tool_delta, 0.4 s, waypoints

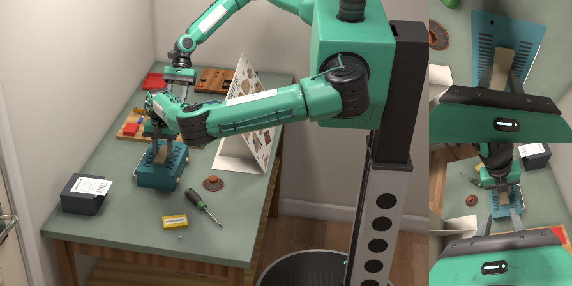R -137 1038 1822, -15 71 -69, -98 0 21, 42. L -178 1165 1695, 0 100 0, -98 0 21, 38. Base. Camera 1245, 0 55 83, 100 0 0

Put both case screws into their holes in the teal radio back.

R500500500500500499500 L500500499500500500522 B500500500
